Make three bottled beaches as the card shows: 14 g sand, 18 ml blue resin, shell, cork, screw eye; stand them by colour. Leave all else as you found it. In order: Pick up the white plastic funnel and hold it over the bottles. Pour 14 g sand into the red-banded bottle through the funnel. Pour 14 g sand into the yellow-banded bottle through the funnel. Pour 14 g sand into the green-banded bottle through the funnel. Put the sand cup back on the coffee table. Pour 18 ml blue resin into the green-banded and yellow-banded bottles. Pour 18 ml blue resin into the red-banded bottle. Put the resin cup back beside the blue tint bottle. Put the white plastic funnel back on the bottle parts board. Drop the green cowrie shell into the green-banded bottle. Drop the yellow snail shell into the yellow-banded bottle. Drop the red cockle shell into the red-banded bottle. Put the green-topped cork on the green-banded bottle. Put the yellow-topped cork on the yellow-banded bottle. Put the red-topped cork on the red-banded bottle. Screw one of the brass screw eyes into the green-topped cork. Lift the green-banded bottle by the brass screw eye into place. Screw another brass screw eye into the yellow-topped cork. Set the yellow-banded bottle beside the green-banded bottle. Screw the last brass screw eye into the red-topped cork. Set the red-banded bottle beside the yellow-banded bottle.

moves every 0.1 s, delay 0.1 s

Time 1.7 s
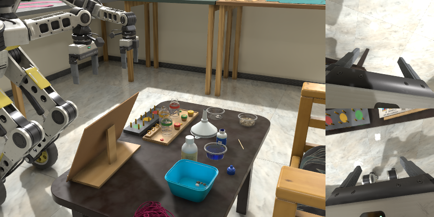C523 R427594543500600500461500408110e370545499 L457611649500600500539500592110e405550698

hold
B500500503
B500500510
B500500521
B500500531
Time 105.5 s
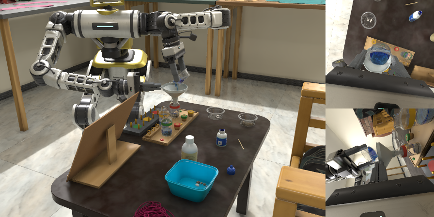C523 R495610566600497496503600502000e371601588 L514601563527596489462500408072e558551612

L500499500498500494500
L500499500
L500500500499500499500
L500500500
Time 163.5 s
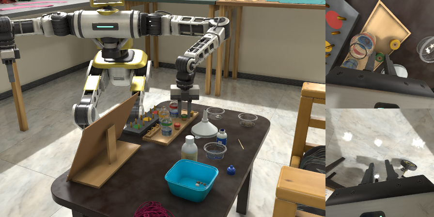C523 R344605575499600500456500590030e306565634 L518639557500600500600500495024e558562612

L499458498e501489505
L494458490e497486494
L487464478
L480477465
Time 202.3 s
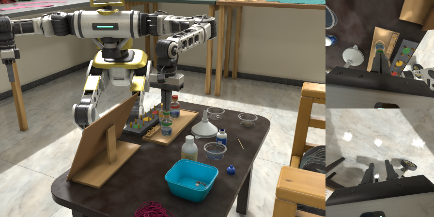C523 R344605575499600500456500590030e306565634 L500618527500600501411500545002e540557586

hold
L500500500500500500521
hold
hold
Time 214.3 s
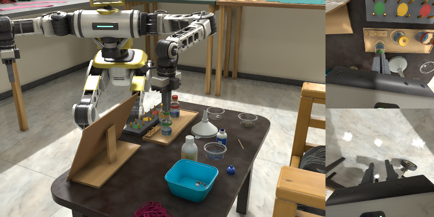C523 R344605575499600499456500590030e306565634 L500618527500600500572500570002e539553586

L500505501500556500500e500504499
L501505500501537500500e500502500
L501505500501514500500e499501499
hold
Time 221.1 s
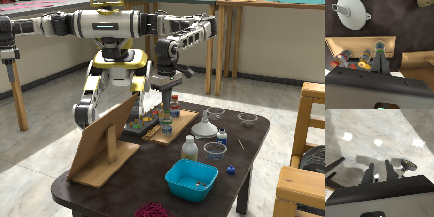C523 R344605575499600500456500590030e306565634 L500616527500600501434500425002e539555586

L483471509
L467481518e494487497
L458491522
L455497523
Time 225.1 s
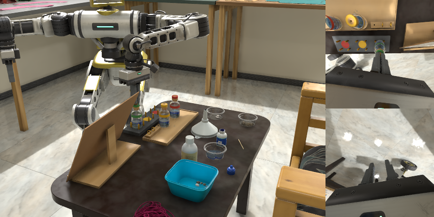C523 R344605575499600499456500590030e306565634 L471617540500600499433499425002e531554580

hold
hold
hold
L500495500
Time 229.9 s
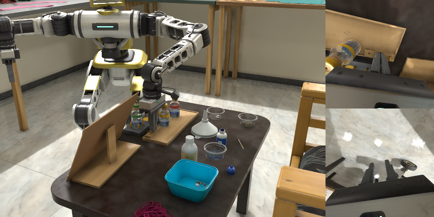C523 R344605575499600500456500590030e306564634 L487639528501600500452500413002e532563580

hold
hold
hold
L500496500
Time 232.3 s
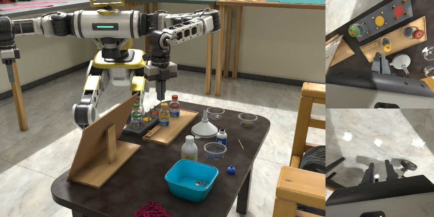C523 R344605575499600499456500590030e306565634 L495613539500600500586500551002e544550592

L505499508500447500500e506497508
L505498507500447500500
L505498507501450500500
L503499506501461500500
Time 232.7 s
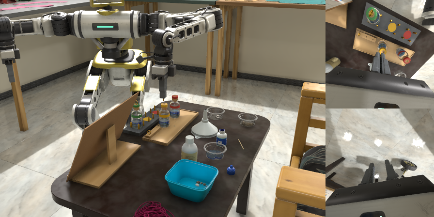C523 R344605575499600500456500590030e306565634 L497612543499600500523500597002e547550595

L502499504500475500500
L502500501500487500500
hold
hold
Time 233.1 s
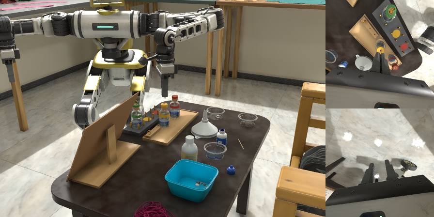C523 R344605575499600499456500590030e306565634 L498612544499600500480500598002e548550597

hold
hold
hold
hold
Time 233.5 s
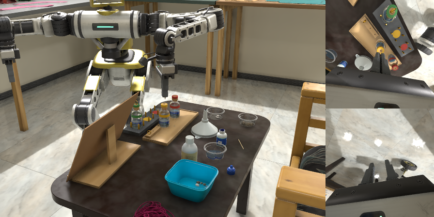C523 R344605575499600499456500590030e306565634 L498612544499600500480500598002e548550596

hold
hold
hold
hold
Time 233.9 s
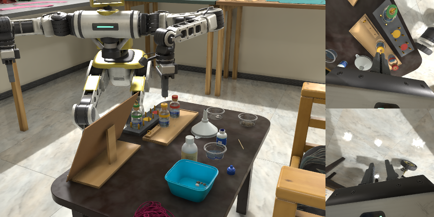C523 R344605575499600500456500590030e306565634 L498612544499600500480500598002e548550596

hold
L499502501500494500500
L499504501500487499500
L498508501499481499500
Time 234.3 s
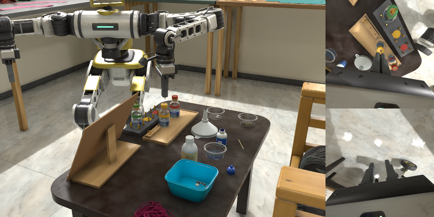C523 R344605575499600500456500590030e306565634 L498612544499600500477500597002e548550596

L498511501499479500500e498498498
L499511500500487500500e499498499
L499508500500496500500e499502498
L500506500500499500500
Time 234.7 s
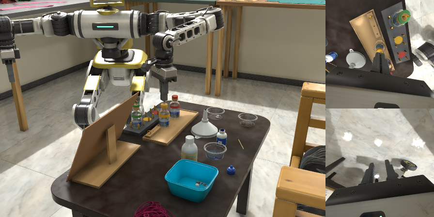C523 R344605575499600499456500590030e306565634 L497616545500600499453501588002e547550596

L500503500500504500500
L500504500500525500500
L500504500500547500500
L500504500500557500500e500502500
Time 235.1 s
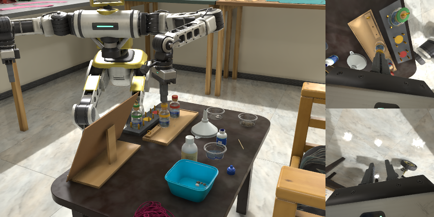C523 R344605575499600499456500590030e306564634 L497618545500600499467501594002e547551595

L500504500500560500500e500501500
L500504500500560499500e500501500
L501504500500559499500e500501500
L500504500500560500500
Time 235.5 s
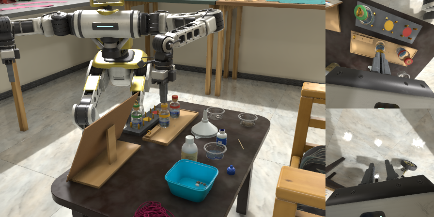C523 R344605575499600499456500590030e306565634 L497618545500600499551501586002e547551595

L500504500500560500500
L500504500500559499500
L500504500500559499500e500500500
L500504499500560500500
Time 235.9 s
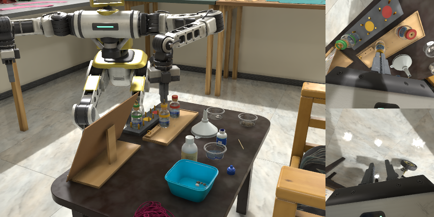C523 R344605575499600499456500590030e306565634 L497618545501600500599500514003e548553595

L500504499500560500500
L500504500500560500500
L500504500500560500500e500500500
L500504500500560500500e500499500
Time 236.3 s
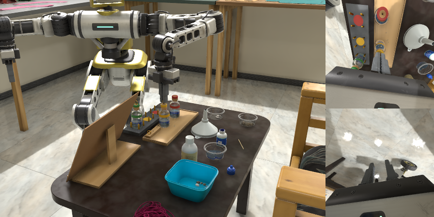C523 R344605575499600499456500590030e306565634 L497618545501600500572499431003e548553595

L500504500500560500500e500500500
L500504500500560500500
L499504500500560500500
L499504501500559500500
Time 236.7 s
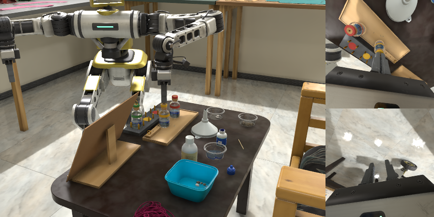C523 R344605575499600499456500590030e306565634 L497618545501600499490499400002e548553595

L500504501500559500500e500501500
L500504500501560500500
L499504500501560500500
L500504501500560500500
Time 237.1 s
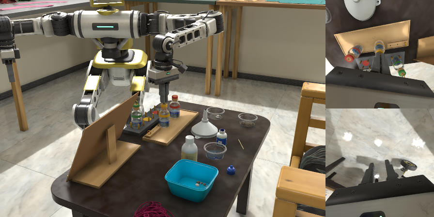C523 R344605575499600499456500590030e306565634 L497618545500600500416500445002e548554595

L500504501500560500500e501500501
L499504500500560500500e500499500
L499504500500555500500e500501500
L500502501500535500500
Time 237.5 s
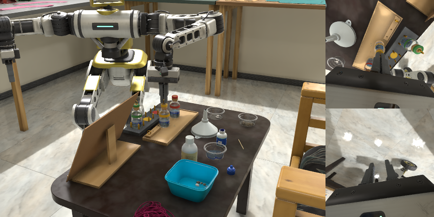C523 R344605575499600499456500590030e306564634 L497618545501600499405501532002e548554595

L500500501
hold
hold
hold
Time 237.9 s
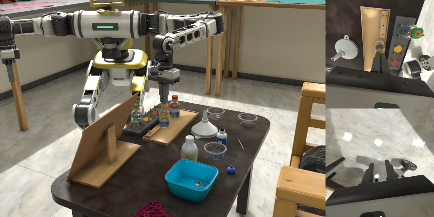C523 R344605575499600500456500590030e306565634 L497618545500600499419501559002e548554596

L500500500500500500521
hold
hold
hold
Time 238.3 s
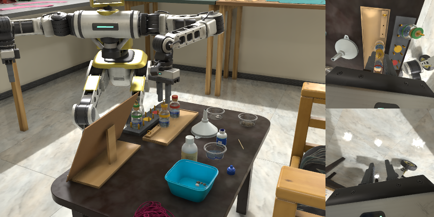C523 R344605575499600499456500590030e306565634 L497618545500600499419501559023e548554596

L500500500500489500500
L500500500500466500500
L500500500500448501500e500499500
L499500500500442501500
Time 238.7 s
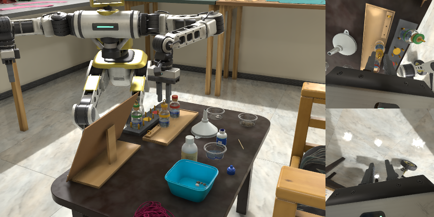C523 R344605575499600499456500590030e306565634 L497618545501600500408501538023e548554596

L500500500500441500500
L500500500500441500500e499498499
L500500500500441500500
L500500500500442500500
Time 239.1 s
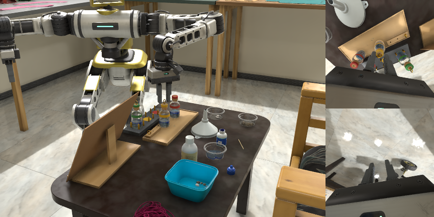C523 R344605575499600500456500590030e306564634 L497618545500600500412500452023e548554596

L500500500500442500500e499499499
L500500500500441500500
L500500500500441500500e500496501
L500500500500441500500
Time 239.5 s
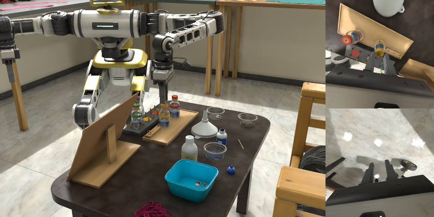C523 R344605575499600500456500590030e306564634 L497618545500600500483500401023e548553595

L500499500499441500500
L500500500499441501500
L500501500500441501500e500498500
L500500500500441500500
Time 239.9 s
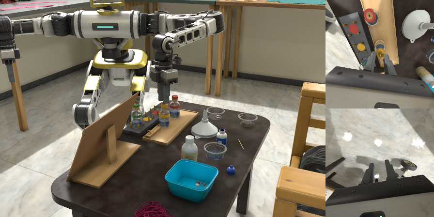C523 R344605575499600499456500590030e306565634 L497618545500600499567499426023e548553596

L500500499500442500500
L500500500500442501500e500497501
L500500500500441501500
L500499500500441500500
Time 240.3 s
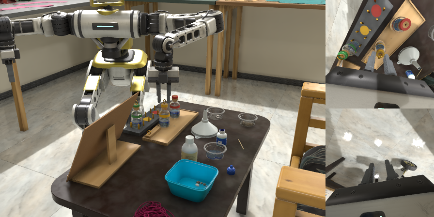C523 R344605575499600500456500590030e306565634 L497618545500600500600500506023e548552595

L500500500500441500500
L500500500500441500500e500497500
L500501500500441501500
L500500500499442500500
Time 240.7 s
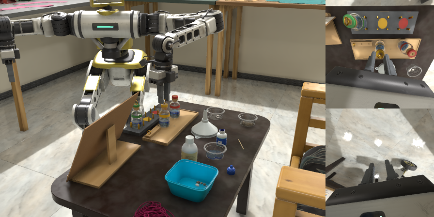C523 R344605575499600499456500590030e306564634 L497618545501600500557500582023e547552595

L500500500500442500500e500496501
L500500500500441501500
L500500500500452500500
L500500500500476500500
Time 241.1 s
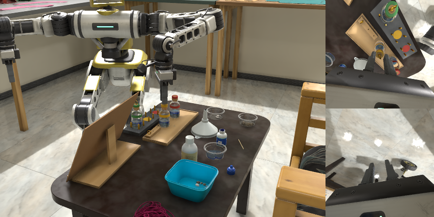C523 R344605575499600500456500590030e306565634 L497618545500600500472500596023e547551595

hold
hold
hold
L500500500500500500477
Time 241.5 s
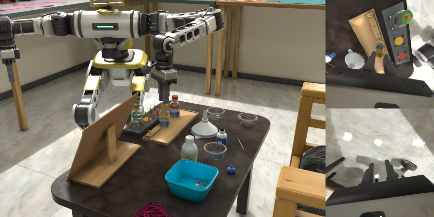C523 R344605575499600499456500590030e306565634 L497618545500600500452500588023e547551595

hold
hold
hold
L500500500500502500500
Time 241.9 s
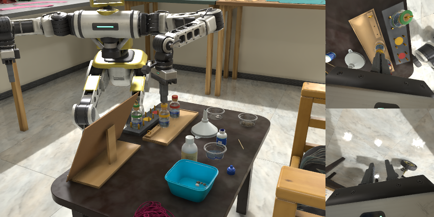C523 R344605575499600499456500590030e306565634 L497618545500600500452500588002e547551595

L500502500500520500500
L500504500500544500500
L500505501500556499500e500500500
L500505501500559499500e500499500
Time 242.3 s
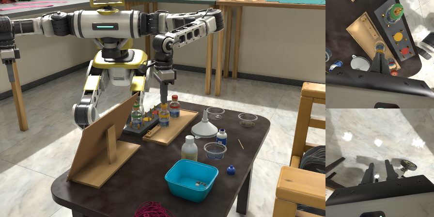C523 R344605575499600499456500590030e306564634 L497618545500600500483500599002e547552595

L500505500501559500500e500503499
L500505500501559500500e500504499
L500505501500559500500e500502500
L500505501500559500500e501502501
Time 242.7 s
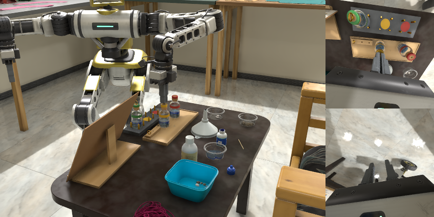C523 R344605575499600499456500590030e306564634 L497618545500600500566500575002e547551595

L501505500500559500500e500502500
L501505500500559499500
L500505500500559499500
L500505500501560500500
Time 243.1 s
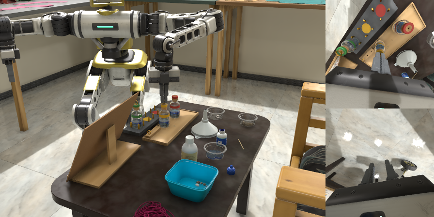C523 R344605575499600499456500590030e306565634 L497618545500600499600500495003e548552595

L500505500501560500500e500500500
L500505500500559500500
L499505500500559500500
L499505501500559500500
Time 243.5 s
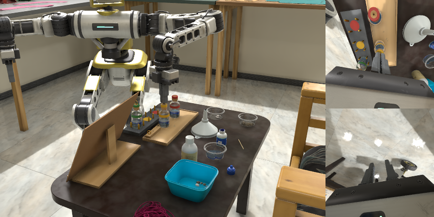C523 R344605575499600499456500590030e306565634 L497618545501600500558499419002e548552595

L500505501500559500500e501500501
L500505501501560500500
L499505500501560500500
L500505500500559500500
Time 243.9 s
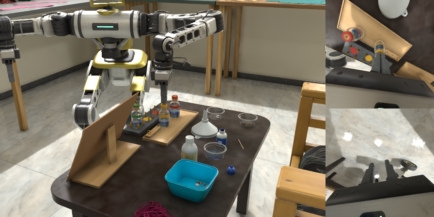C523 R344605575499600499456500590030e306565634 L497618545501600499472500404002e548553595

L500505501500559500500e501501501
L500505501501559500500
L499505501501559500500
L500505501501559500500
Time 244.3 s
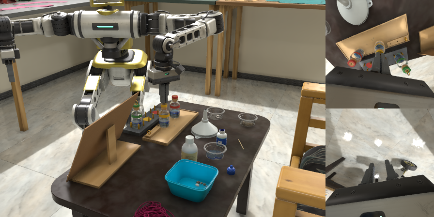C523 R344605575499600499456500590030e306564634 L497618544500600499408500462002e548554595

L500505501500560500500e500500500
L500504501500558500500e500500500
L500503501500539500500
L500501501500515500500
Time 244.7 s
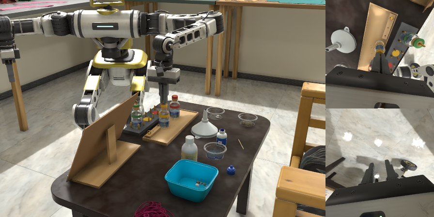C523 R344605575499600499456500590030e306564634 L497618544500600499412501548002e548554595

L500500501
L500500500501501500500
hold
L499500500500500500500
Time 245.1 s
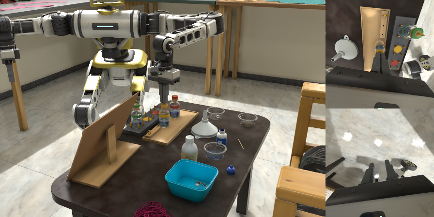C523 R344605575499600500456500590030e306564634 L497618545500600500419500559002e548554595

hold
hold
L500500500500500500521
hold
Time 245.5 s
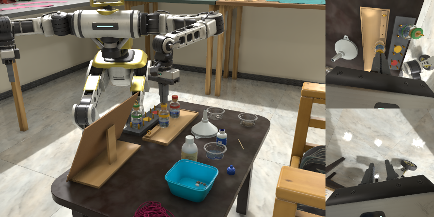C523 R344605575499600499456500590030e306564634 L497618545500600500419500559002e548554595

hold
hold
L500500500500499500500
L500500500500482500500
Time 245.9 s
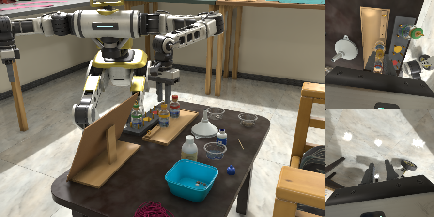C523 R344605575499600499456500590030e306564634 L497618545500600500419500559023e548554595

L500500500500458500500e500499500
L500500500500445500500
L500500500500442500500e500498500
L500501500500441500500
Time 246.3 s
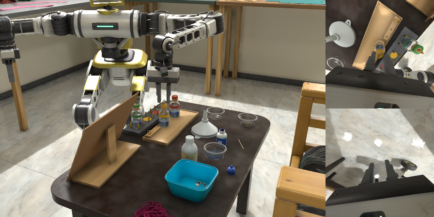C523 R344605575499600499456500590030e306564634 L497618545500600500401500510023e548554595

L500500500499441500500e500496501
L501500500500441500500
L500499500500442501500
L500500500500442501500
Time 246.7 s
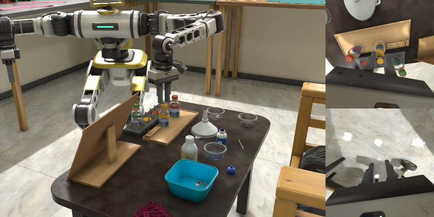C523 R344605575499600500456500590030e306565634 L497618545501600500430500428023e548553595

L500501500500441500500e500498500
L500501500500441500500
L500500500500441500500
L500500500500441500500e500498500
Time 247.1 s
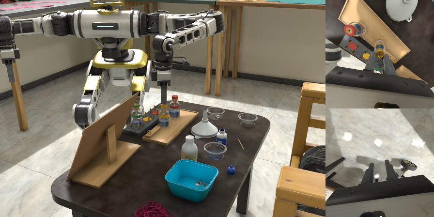C523 R344605575499600499456500590030e306564634 L497618545500600499512499401023e548553595

L500500500500441500500
L500500500500441500500
L500500500500441501500e500497501
L500500500500442501500
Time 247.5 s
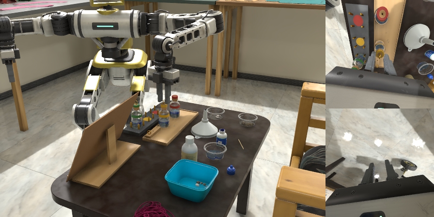C523 R344605575499600500456500590030e306564634 L497618545501600500586499448023e548553595

L500499500500442500500
L500500500500441500500e500498500
L500500500499441500500
L500500500500441500500
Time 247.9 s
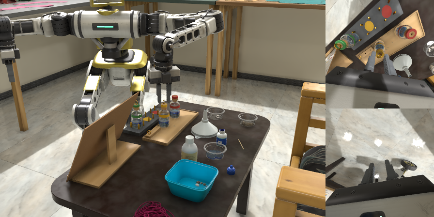C523 R344605575499600499456500590030e306564634 L497618545500600500594500535023e547552595

L500501500500441501500e500497501
L500500500499442501500
L500499500500442500500
L500500500500441500500
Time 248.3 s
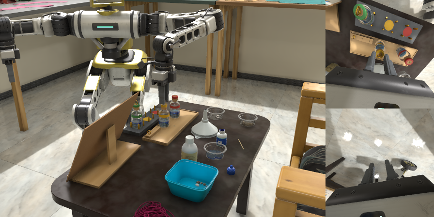C523 R344605575499600500456500590030e306565634 L497618545500600499532501595023e547551595

L500500500500442500500e500497500
L500500501500459500500
L499500500500483500477
hold
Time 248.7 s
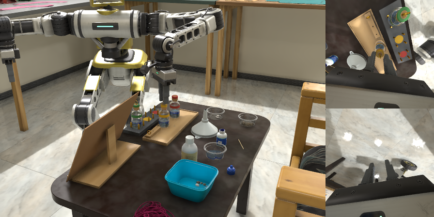C523 R344605575499600499456500590030e306564634 L497618545501600500455500589023e547550595

L500500500
hold
hold
L500502500500518500500
